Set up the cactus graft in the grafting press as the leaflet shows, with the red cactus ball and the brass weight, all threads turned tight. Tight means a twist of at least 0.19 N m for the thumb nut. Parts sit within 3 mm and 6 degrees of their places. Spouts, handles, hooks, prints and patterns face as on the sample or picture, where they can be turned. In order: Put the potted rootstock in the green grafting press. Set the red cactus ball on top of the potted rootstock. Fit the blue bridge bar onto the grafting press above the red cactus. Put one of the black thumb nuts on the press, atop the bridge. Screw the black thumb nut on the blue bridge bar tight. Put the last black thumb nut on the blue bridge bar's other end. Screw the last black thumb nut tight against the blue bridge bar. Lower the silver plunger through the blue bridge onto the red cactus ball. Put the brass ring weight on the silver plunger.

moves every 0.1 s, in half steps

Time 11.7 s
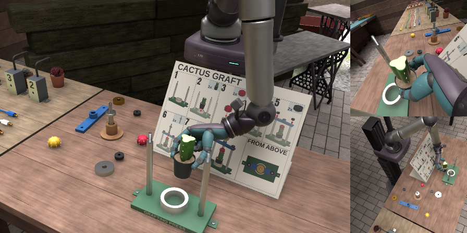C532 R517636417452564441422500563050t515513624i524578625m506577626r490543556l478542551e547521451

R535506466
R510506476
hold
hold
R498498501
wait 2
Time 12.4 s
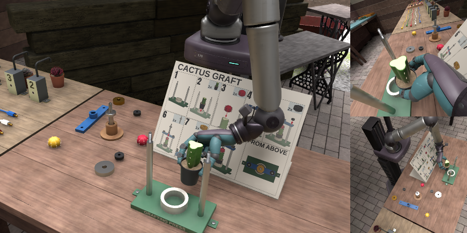C532 R519637413452564441422500563050t515513624i524578625m506577626r490543556l478542551e549523450

hold
R489498491
R477500477501500497500
R465500463502500496500
R458502456504500495500
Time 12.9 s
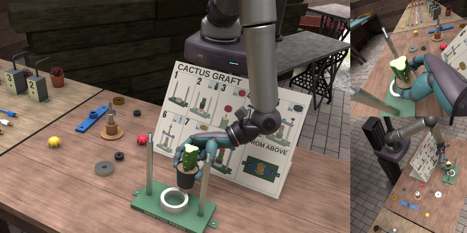C532 R516637409452565441422500563050t515513624i524578625m506577626r490543556l478542551e547524450

R456504453505500497500
R458508456505500497500
R467516467
R479522480
R490526492
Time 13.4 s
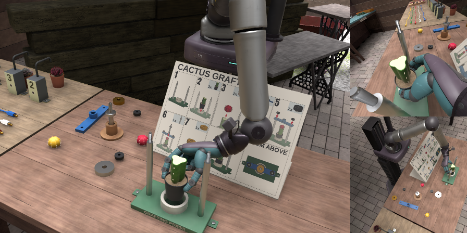C532 R509640402454568443422500563050t515513624i524578625m506577626r490543556l478542551e542527448

R494526499
R498526501
R499526503
R499526503
R499524503
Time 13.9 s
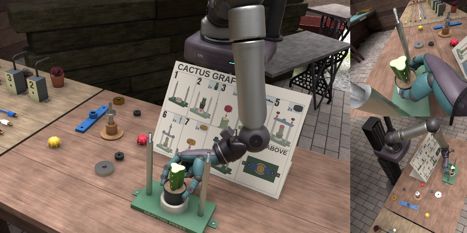C532 R509646401454568443422500563050t515513624i524578625m506577626r490543556l478542551e542532446

R499516503
hold
hold
Ri500494500m499492498
hold
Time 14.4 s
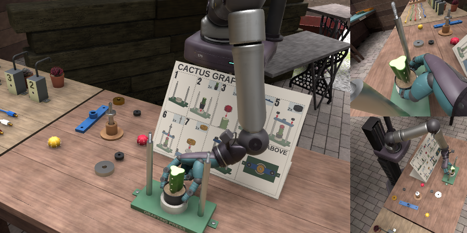C532 R509648402454568443422500563050t515513624i524578625m506577626r490543556l478542551e543534445

R499498503502500499500
hold
hold
hold
R498500501499502498500t501511499i500495499m500494498
R498500501498502497500t500504500i500498500m500498500
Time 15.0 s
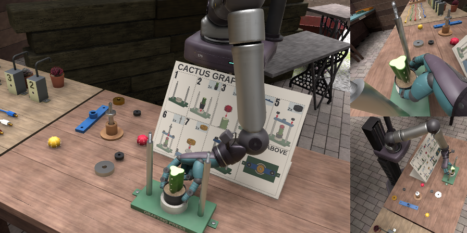C532 R509648402454568444422500563050t515513624i524579626m506577625r490543556l478542551e542534445

Rt500499500i500501500m500501500
Rt500497500i500503500m500503500
Rt500495500i500505500m500505500
R499498503t500489500i500512500m500513500r500498503l500498504
Rt500492500i500510500m500511500r500499503l500499503
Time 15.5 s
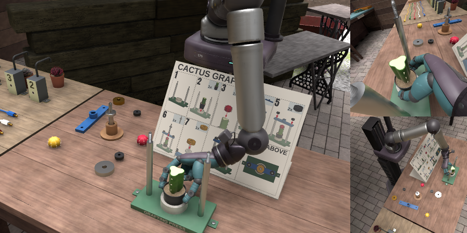C532 R509648401454569443423501564063t515507624i524585626m506584626r490543557l478541552e542534446

Rt500496500i500506500r500498506l501498506
R501496504r500499504
R506484513l500500503
R516470523r500500502l500500502
R525452534i500499500r500500502
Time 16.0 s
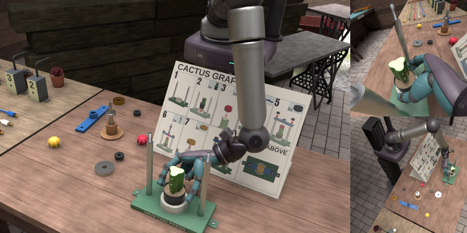C532 R510646403454569443423501564074t515503624i524591626m506591626r490541563l478539558e542532446

R531440542499498503500r500500502
R527432550499496503500r500500502l501500501
R518426555501492502500
R488422564501486502500
R456418571500478500500r500499501
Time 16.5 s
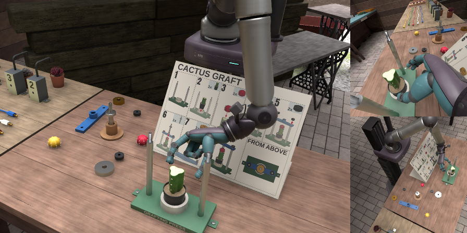C532 R514633412456568442420500560073t515503624i524591626m506591626r490541565l479539559e544518452

R427418577500470500500
R411418578502466499500
R403420581503464501500
R401420582503462501500
R401422585503462501500
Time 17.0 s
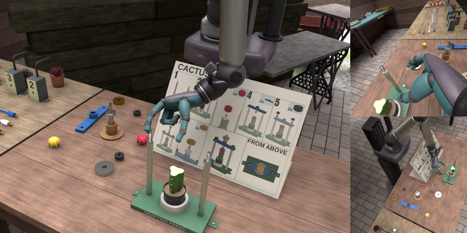C532 R498617426470569434409500541073t515503624i524591626m506591626r490540566l479539560e536499468

R402426587502460499500
R406440589502458499500
R411456593502456499500
R423480596503454501500
R434504598503452501500
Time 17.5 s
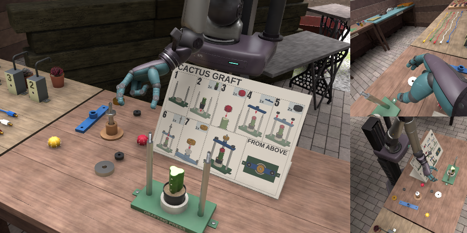C532 R482606441488569429401500517073t515503624i524591626m506591626r490540566l479539560e523487489

R452534600503450501500
R467560597502450499500
R486586592502452499500
R498602586502454499500
R510614583502458499500
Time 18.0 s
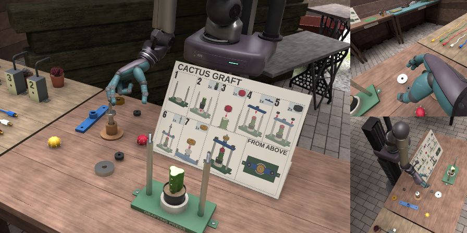C532 R473618461512571431402499482073t515503624i524591626m506591626r490540566l479539560e496497495

R515618579502460499500
R516618576500462500500e378642509
R514612570500464500500e400638513
R512594560500468500500e426616512
R510574546502476499500
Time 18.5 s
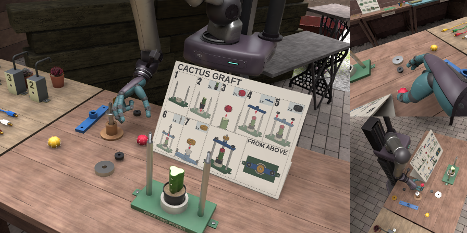C532 R476640475530572437410499457073t515503624i524591626m506591626r490540566l479539560e473524497

R509546530500484500500
hold
hold
hold
hold
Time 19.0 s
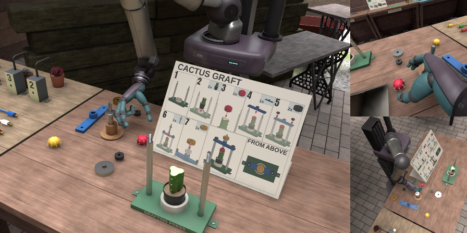C532 R477646479534572439413500451073t515503624i524591626m506591626r490540566l479539560e469531498

R506514491t500505500i500497500m500495500
R513530479t500506500
R522546468i500497500m500495500
R523554463t500504500i500496500m500496500
R522550465
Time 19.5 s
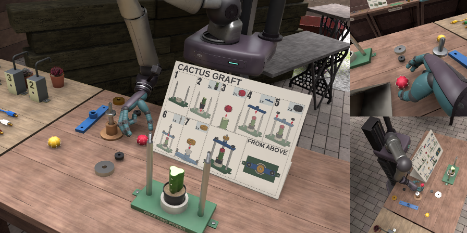C532 R480653474534572439413500451061t515509624i524586626m506585626r490540566l479539560e468537496

R518542473i500497500
R512528482t500505500i500499500m500498500r500500499
Rt499500500i500501500m501500500r500501500
Ri500499500
Rt500498500
hold
